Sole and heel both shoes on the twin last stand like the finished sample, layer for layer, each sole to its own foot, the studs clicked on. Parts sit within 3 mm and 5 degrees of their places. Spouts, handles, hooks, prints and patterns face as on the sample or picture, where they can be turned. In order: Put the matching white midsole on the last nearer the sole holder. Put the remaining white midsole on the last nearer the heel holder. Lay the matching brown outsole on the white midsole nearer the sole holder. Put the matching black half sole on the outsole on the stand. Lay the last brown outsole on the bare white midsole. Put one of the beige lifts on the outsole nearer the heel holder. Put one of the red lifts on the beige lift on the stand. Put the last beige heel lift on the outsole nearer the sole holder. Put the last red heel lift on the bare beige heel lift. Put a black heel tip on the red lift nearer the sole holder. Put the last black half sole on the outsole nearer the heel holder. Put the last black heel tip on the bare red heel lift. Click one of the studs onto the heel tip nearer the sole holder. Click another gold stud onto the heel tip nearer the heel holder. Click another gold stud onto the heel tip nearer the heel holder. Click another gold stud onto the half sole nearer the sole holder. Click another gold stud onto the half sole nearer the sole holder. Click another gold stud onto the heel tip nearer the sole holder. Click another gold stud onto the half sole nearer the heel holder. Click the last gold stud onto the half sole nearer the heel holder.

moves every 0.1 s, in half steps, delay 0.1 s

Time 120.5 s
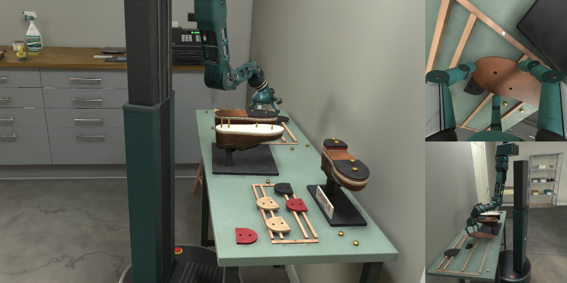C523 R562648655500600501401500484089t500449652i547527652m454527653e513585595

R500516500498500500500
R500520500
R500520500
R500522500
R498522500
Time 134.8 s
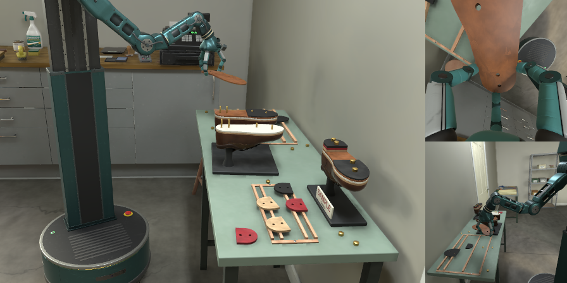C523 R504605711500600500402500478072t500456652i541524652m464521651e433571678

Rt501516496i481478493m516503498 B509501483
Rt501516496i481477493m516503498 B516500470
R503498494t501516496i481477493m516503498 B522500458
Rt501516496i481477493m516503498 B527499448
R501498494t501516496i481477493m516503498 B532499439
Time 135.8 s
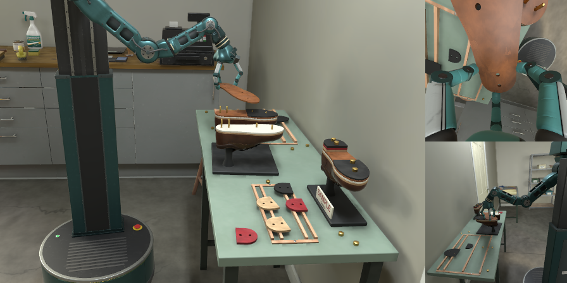C523 R521605645500600499400500508072t500456652i541524652m464521651e443571634

Rt501516496i481477493m515503498 B549495413
Rt501516496i481477493m515503498 B549495413
Rt501516496i481477493m516503498 B548495417
Rt501516496i481477493m516503498 B546496423
Rt501516496i481477493m516503498 B543496429
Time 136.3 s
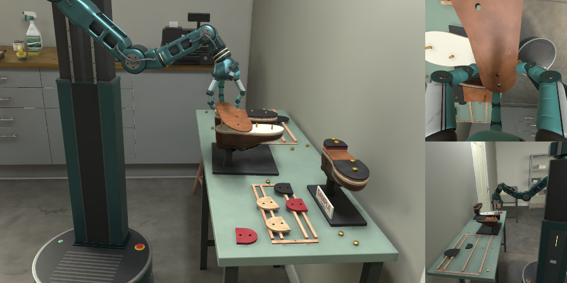C523 R517605575500600500407500538072t500456652i541524652m464521652e439571589

Rt501516496i481477493m516503498 B539496434
Rt501516496i481477493m516503498 B535497442
R499498506t501516496i481477493m516503497 B530497453
Rt501516496i481477493m516503497 B524498462
Rt501516496i481477493m516503497 B518498471
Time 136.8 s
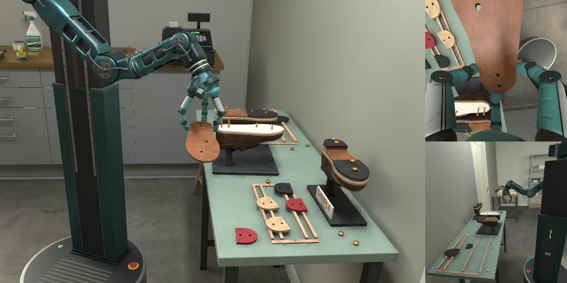C523 R499605524500600500419500558072t500456652i541524652m464521652e426571556

R503498507t501516496i481477493m515503498 B512498482
Rt501516496i481477493m515503498 B506499491
Rt501516496i481477493m515503498 B503499500
Rt501516496i481477493m516503498 B505499507
Rt501516496i481477493m516503498 B510499514
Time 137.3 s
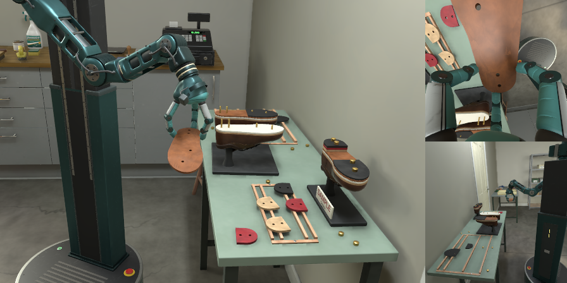C523 R492605512500600500422500563072t500456652i541524652m464521652e422571548

Rt501516496i481477493m516503498 B516499522
R499500496t501516496i481477493m516503498 B521499530
Rt501516496i481477493m516503497 B525500539
Rt501516496i481477493m516503497 B530500548
Rt501516496i481477493m516503497 B534501554
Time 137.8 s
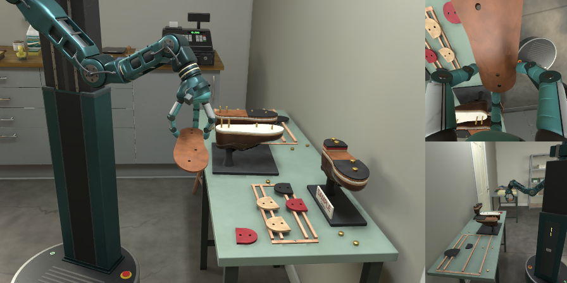C523 R494605513500600500418500557072t500456652i541524652m464521652e422571544

R500500502t501516496i481477493m515503498 B538501560
R500500500500498500500t501516496i481477493m515503498 B542502567
Rt501516496i481477493m515503498 B546503572
Rt501516496i481477493m516503498 B549504577
Rt501516496i481477493m516503498 B553504579
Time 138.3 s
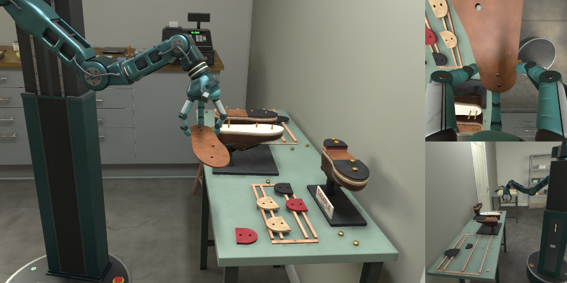C523 R501605520500600500408500540072t500456652i541524652m464521651e424571535

Rt501516496i481477493m516503498 B556505581
Rt501516496i481477493m516503498 B558506584
R500500500t501516496i481477493m516503497 B559506586
Rt501516496i481477493m516503497 B562506586
Rt501516496i481477493m516503497 B563507587
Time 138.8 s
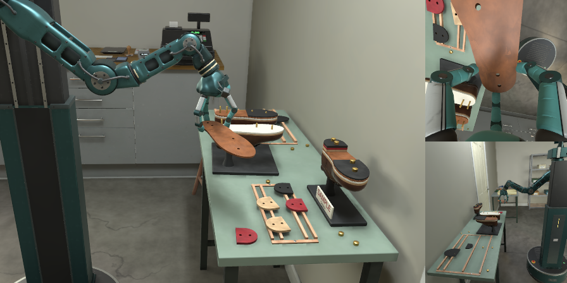C523 R508605531500600500401500512072t500456652i541524652m464521652e430571524

Rt501516496i481477493m515503498 B564507588
R502500500t501516496i481477493m515503498 B564507586
Rt501516496i481477493m515503498 B564507584
Rt501516496i481477493m516503498 B564507584
Rt501516496i481477493m516503498 B564506583
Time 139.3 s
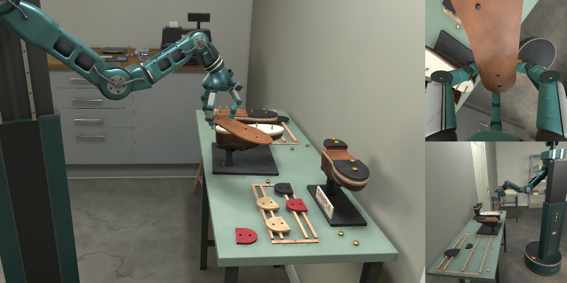C523 R511605546500600500402500479072t500456652i541524652m464521651e440571514

R502500500t501516496i481477493m516503498 B563506581
Rt501516496i481477493m516503498 B561506580
Rt501516496i481477493m516503498 B559506578
Rt501516496i481477493m516503497 B557506575
Rt501516496i481477493m516503497 B555505572
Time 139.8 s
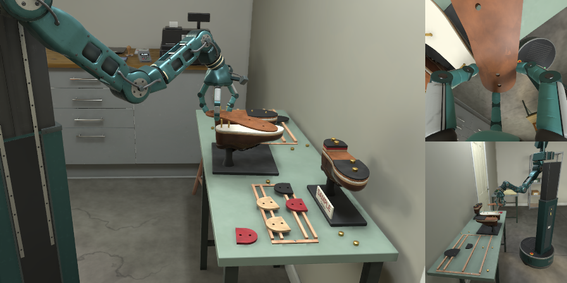C523 R511605559500600500413500450072t500456652i541524652m464521652e453571507

Rt501516496i481477493m516503497 B552505566
Rt501516496i481477493m515503498 B549504562
Rt501516496i481477493m515503498 B546504557
R500500500t501516496i481477493m515503498 B542503551
Rt501516496i481477493m516503498 B538503546
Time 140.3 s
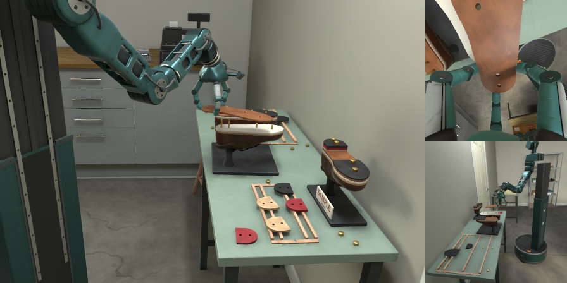C523 R507605571500600500430500429072t500456652i541524652m464521651e464571505

Rt501516496i481477493m516503498 B533502539
R498498500t501516496i481477493m516503498 B529502533
Rt501516496i481477493m516503498 B525501526
Rt501516496i481477493m516503498 B521501520
R500500500t501516496i481477493m516503497 B516501515
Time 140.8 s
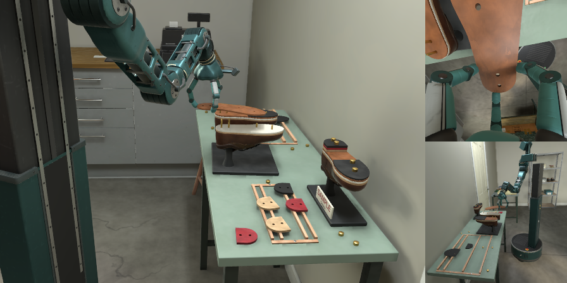C523 R503605577500600500442500418072t500456652i541524652m464521652e472571505

R500500498t501516496i481477493m516503497 B511501511
R500498500t501516496i481477493m516503497 B506501506
Rt501516496i481477493m515503498
Rt501516496i481477493m515503498
Rt501516496i481477493m515503498
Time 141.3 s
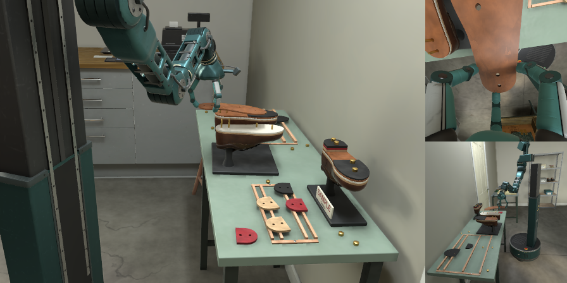C523 R505605578500600500445500416072t500456652i541524652m464521651e476571504

Rt501516496i481477493m516503498
Rt501516496i481477493m516503498
Rt501516496i481477493m516503498
Rt501516496i481477493m516503498
Rt501516496i481477493m516503497
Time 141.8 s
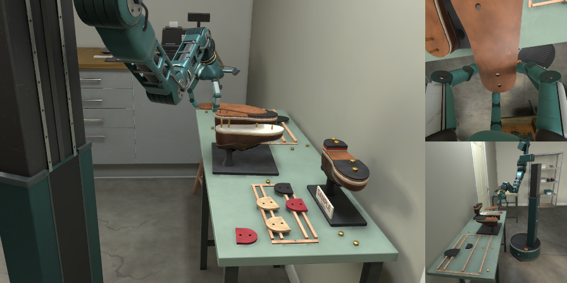C523 R504605578500600500446500416072t500456652i541524652m464521652e475571504

Rt501516496i481477493m516503497
Rt501516496i481477493m516503497
Rt501516496i481477493m515503498 B500500500
R512500500500502498500t501516496i481477493m515503498
R528502503501504496500t501516496i481477493m515503498
